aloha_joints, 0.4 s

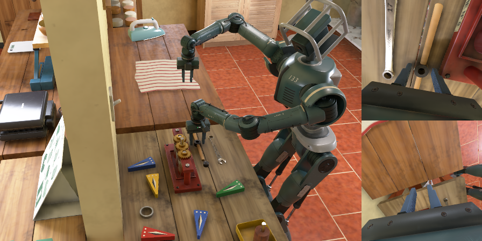R joints 121 51 -125 87 -71 82 126, 505 -335 220, 1 0 -100, -99 13 -1, 28. L joints 72 -4 -88 56 73 -83 -28, 504 -64 20, 0 0 -100, 100 1 0, 51. Torso joints 409. Base. Camera 875 1459 1269, -15 -80 -58, -98 18 1
[1.263, -0.076, -1.542, 0.976, 1.282, -1.446, -0.495, 0.46, 2.120, 0.892, -2.179, 1.519, -1.232, 1.429, 2.198, 0.26, 0.409, 0.000, 0.000, 0.000]

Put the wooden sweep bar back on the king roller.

[1.259, -0.079, -1.544, 0.970, 1.280, -1.441, -0.498, 0.10, 2.120, 0.892, -2.179, 1.519, -1.232, 1.429, 2.198, 0.26, 0.409, 0.000, 0.000, 0.000]
